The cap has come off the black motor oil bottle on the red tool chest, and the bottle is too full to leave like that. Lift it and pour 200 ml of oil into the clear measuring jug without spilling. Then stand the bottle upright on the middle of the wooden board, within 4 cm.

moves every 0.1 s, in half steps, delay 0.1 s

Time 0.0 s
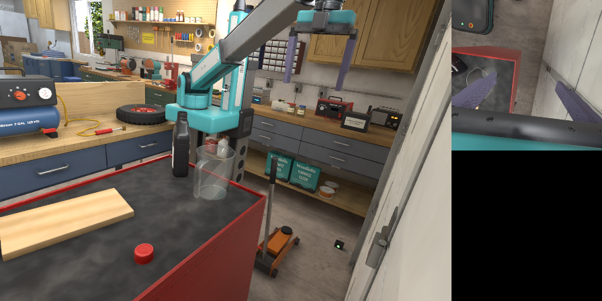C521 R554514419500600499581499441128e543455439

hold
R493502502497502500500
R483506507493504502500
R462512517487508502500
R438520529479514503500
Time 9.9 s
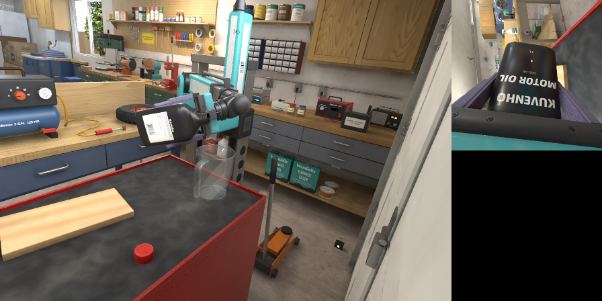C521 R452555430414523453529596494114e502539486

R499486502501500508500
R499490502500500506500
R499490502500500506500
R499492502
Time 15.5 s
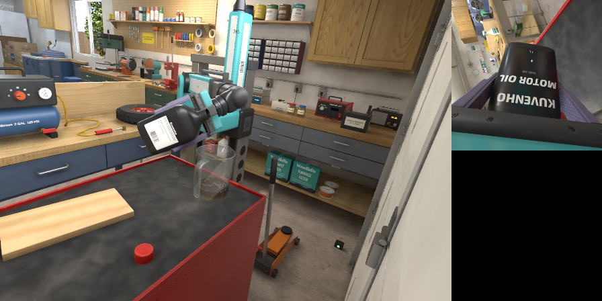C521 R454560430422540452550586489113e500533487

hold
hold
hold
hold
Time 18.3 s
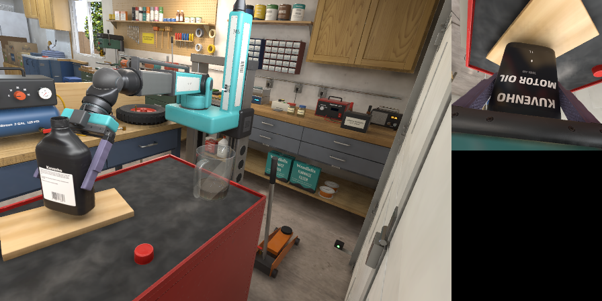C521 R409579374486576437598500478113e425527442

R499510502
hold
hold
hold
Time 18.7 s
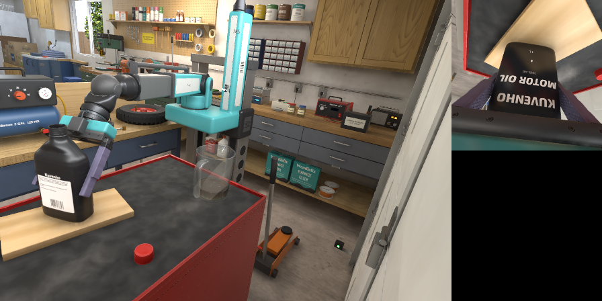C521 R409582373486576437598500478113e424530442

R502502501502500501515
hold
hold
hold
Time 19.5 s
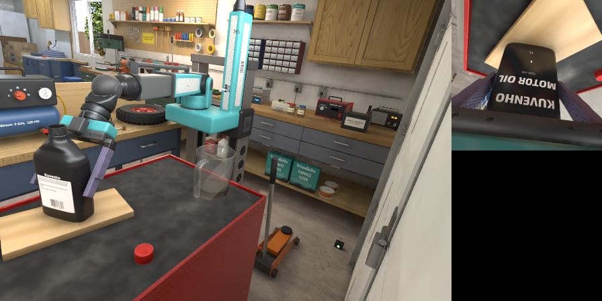C521 R409582374486576437598501478128e425529443

R509442545
R511428554
R513424559
R514422560
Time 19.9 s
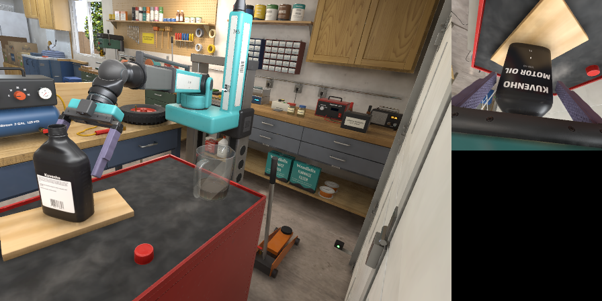C521 R411569384485576437598501478128e427517454

R513422559
R511426554
R511434549
R508452536
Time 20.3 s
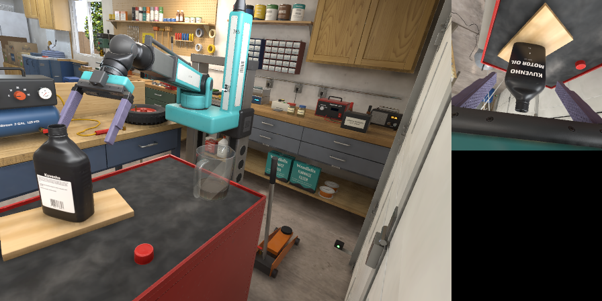C521 R414555395485576437598501478128e429507462

R505470522
R501486508
hold
hold
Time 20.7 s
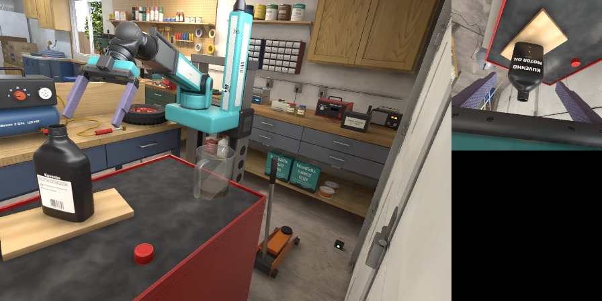C521 R415548400485576437598501478128e430501468

hold
hold
hold
hold
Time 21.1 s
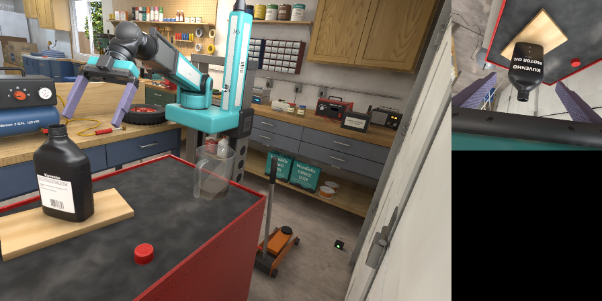C521 R415548400486576437598501478128e430501468

hold
hold
hold
hold
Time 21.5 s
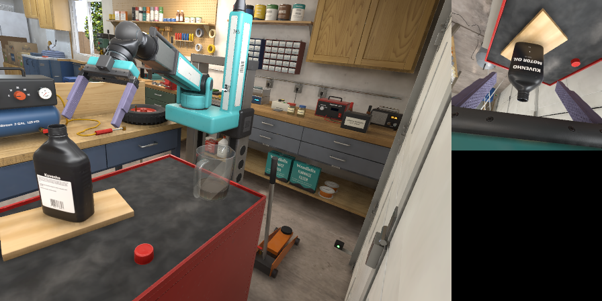C521 R415548400486576437598501478128e430501468

hold
hold
hold
hold
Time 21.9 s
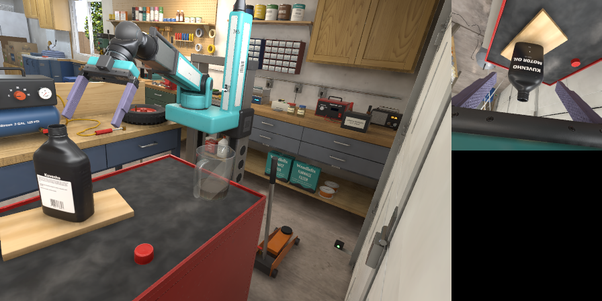C521 R415548400486576437598501478128e430501467

hold
hold
hold
hold
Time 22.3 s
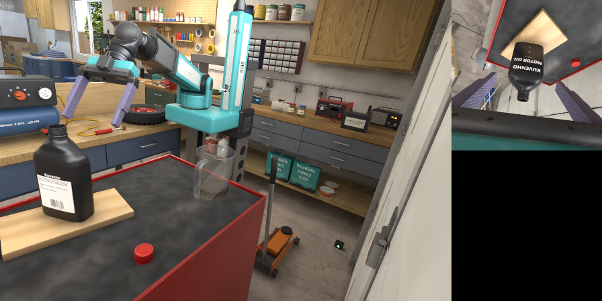C521 R415548400486576437598501478128e430501468

done
